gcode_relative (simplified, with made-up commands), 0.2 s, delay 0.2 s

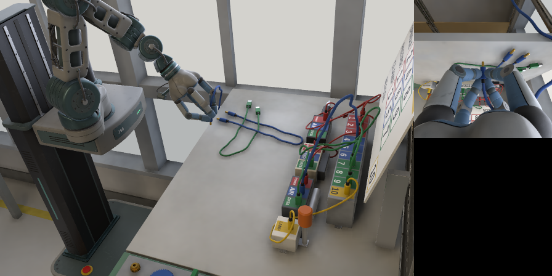R 458 71 936, 63 0 -77, 54 71 45, 7, tips 0 -16 157, 17 0 157, 0 10 156, -9 0 156. Base. Camera 938 -900 1634, -37 72 -59, 92 38 -12

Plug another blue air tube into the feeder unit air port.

G91 G1 X-4.5 Y-33.8 Z26.4 A0.0 B0.0 C0.0 S0.0
M100 (thumb) 0.0 5.0 -4.0
M100 (index) -6.0 0.0 -7.0
M100 (middle) 0.0 -6.0 -7.0
M100 (ring) 6.0 0.0 -7.0
